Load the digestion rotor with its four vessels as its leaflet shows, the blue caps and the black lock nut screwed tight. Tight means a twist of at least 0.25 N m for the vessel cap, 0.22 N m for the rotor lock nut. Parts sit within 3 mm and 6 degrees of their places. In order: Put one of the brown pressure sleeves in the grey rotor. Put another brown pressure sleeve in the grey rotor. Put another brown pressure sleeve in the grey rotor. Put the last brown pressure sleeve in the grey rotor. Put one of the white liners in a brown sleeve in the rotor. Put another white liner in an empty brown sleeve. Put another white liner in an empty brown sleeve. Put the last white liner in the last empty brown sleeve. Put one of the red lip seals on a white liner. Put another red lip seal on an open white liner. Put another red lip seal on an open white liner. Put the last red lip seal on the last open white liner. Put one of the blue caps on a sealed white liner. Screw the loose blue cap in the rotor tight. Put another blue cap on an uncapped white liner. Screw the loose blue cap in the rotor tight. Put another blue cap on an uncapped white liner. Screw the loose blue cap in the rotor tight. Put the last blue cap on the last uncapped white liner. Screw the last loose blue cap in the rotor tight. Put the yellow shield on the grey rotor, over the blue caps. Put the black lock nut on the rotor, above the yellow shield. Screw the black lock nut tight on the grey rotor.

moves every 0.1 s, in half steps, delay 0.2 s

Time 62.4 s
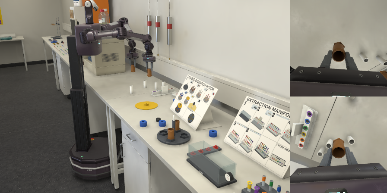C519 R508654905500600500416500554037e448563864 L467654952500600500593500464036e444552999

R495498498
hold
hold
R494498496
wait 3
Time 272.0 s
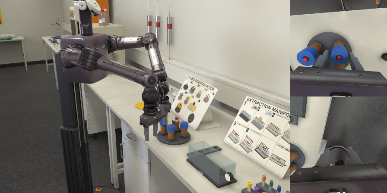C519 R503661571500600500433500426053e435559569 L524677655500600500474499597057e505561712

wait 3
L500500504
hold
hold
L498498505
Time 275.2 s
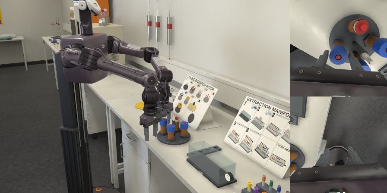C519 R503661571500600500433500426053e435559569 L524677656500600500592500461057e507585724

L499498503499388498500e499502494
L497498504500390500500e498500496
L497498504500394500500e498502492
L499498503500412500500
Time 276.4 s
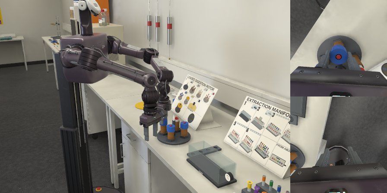C519 R503661572500600500433500426053e435559569 L524677656500600500549500587047e507587724

L497500504500548500500
L497500504500578500500
L497500504500602500500e502476486
L497500504500610500500
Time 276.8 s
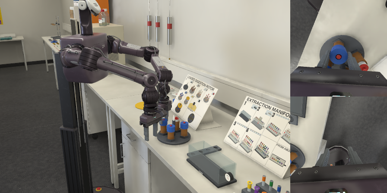C519 R503661572500600500433500426053e435559569 L524677656500600500576500565047e507582723

L497500504500612500500
L497500504500612500500e499470485
L500500504500612500500
L500500504500612500500
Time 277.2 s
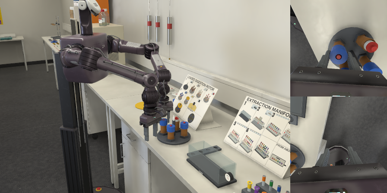C519 R503661572500600500433500426053e435559569 L524677656500600500599500486047e508576721

L499500503500612500500
L499500503500610500500
L499500503499610498500
L499500503499612498500
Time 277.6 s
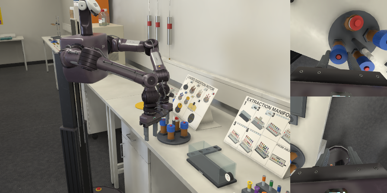C519 R503661572500600500433500426053e435559569 L524678656500600500555500416047e508570718

L499500503500612500500
L499500503500612500500e498494487
L499500503499612498500e497506495
L500500504499612498500e499506498
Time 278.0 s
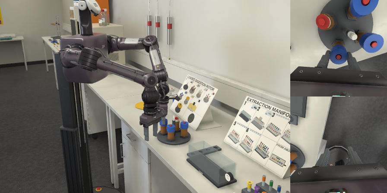C519 R503661572500600500433500426053e436559569 L524678656500600500474500404047e507565716

L499500503500610500500e500508496
L499500503500610500500e498502492
L499500503500612500500e498502492
L499500503500612500500e499506494
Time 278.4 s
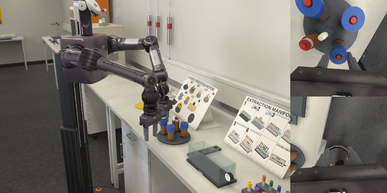C519 R503661572500600500433500426053e435559569 L524678656500600500406500465047e507565716

L499500503500612500500e499506494
L499500503500612500500e499506494
L499500503500612500500e499506494
L499500503500612500500e502502495
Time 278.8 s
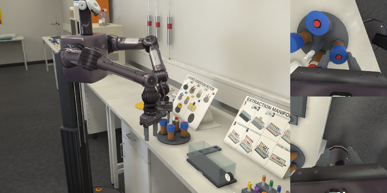C519 R503661572500600500433500426053e436559569 L524678656500600500408499538047e507565715

L499500503500608500500
L499500503500588500500
L497500504500562500514
L497500504499534498510
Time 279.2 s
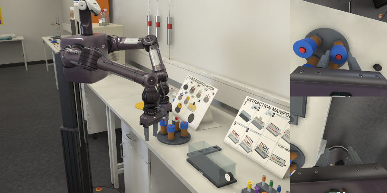C519 R503661572500600500433500426053e435559569 L524678656500600500461499592047e506563714

hold
hold
hold
L499498503500500500500
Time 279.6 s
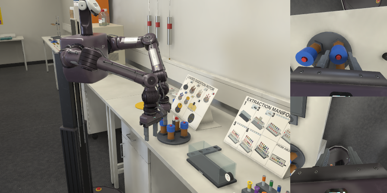C519 R503661572500600500433500426053e435559569 L524678656500600500475500597057e506562713

hold
hold
hold
L497498504500476500500
L497498504500448500500
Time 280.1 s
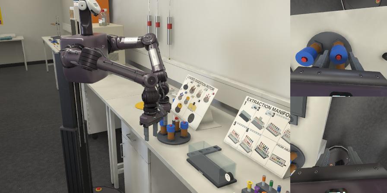C519 R503661572500600500433500426053e435559569 L524678656500600500475500597057e506562713

L499500503500420500500
L499500503500400500500
L497498504500390500500
L497498504499388498500
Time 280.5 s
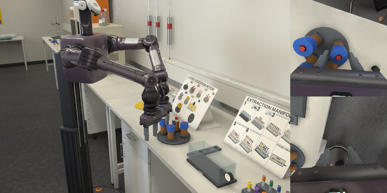C519 R503661572500600500433500426053e435559569 L524678656500600501420499560057e507567716

L499500503499388498500
L499500503500388500500
L497498504500388500500
L497498504500388500500
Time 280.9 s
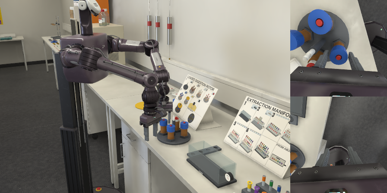C519 R503661572500600500433500426053e435559569 L524678656500600500401500490057e508574720

L499498503499388498500
L499500503499388498500
L497500504500388500500
L497498504500388500500
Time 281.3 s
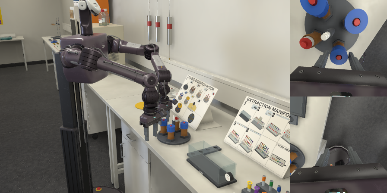C519 R503661572500600500433500426053e435559569 L524678656500600500442500418057e508581722

L497498504500388500500
L497498504500388500500e496516496
L499500503500388500500e497502495
L498498501499390498500e499496494
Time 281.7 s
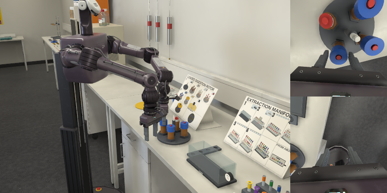C519 R503661572500600500433500426053e435559569 L524678656500600500524500403057e507586724

L496498502499388498500e499502494
L499498503500392500500e498498492
L497498504500412500500
L499498503500436500460
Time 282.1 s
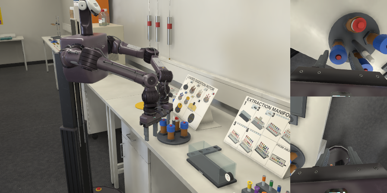C519 R503661572500600500433500426053e435559569 L524678656500600500592500460057e507586724

L497500504500466500460
L497498504500490500460
L497498504500498500460
L497498504500500500490
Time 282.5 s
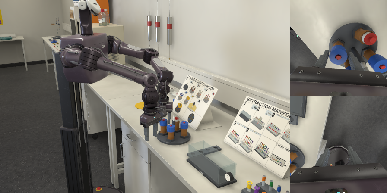C519 R503661572500600500433500426053e435559569 L524678656500600500598500482047e507587724

L497498504500502500490
L497498504500504500490
L497498504498522501500
L497498504500546500500e502484490
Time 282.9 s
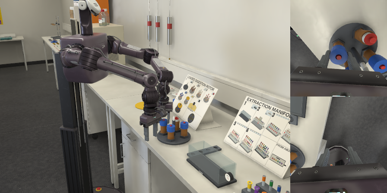C519 R503661572500600500433500426053e435559569 L524678656500600500598500481047e507587724

L497498504500574500500
L497500504500594500500
L499500503501602502500
L499498503500604500500
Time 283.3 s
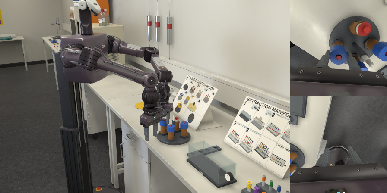C519 R503661571500600500433500426053e435559569 L524678656500600500576499435047e507583724

L497500504500604500500
L497500504500604500500e501470479
L497500504502604499500
L499500503502604499500
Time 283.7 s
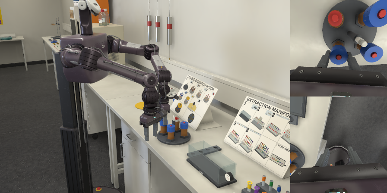C519 R503661572500600500433500426053e435559569 L524678656500600499496499400047e508577721

L500500504500604500500
L500500504500604500500
L500500504499604498500
L499500503499604498500
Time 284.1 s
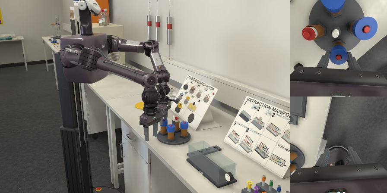C519 R503661572500600500433500426053e435559569 L524678656499600500426499432047e508571719

L499500503501604497500
L499498503501602497500e495482480
L499500503499594498500e498498492
L499500503500586500500e501502493
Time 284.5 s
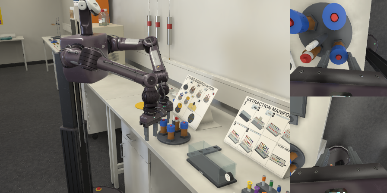C519 R503661571500600500433500426053e435559569 L524678656499600500400499503047e507566716

L499500503500574500500e501504493
L499498503499564498500
L499500503499550498500e500502496
L499500503500538500500
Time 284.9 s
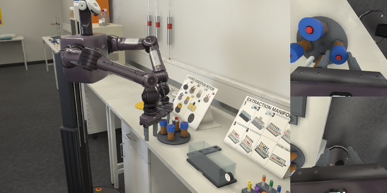C519 R503661572500600500433500426053e435559569 L524678656500600500415500552048e507565715

L500500504500522500500
hold
L499498503
hold
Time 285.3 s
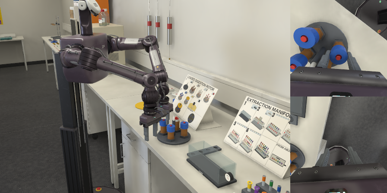C519 R503661572500600500433500426053e435559569 L524678656500600500422500563046e507565715

L499498503500504500500
L499498503500516500500
L499498503500528500500
L498500501500524500500
hold
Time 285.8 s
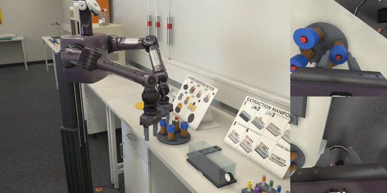C519 R503661572500600500433500426053e435559569 L524678656500600500426500567046e506564714

hold
L497500504500506500514
hold
hold
hold
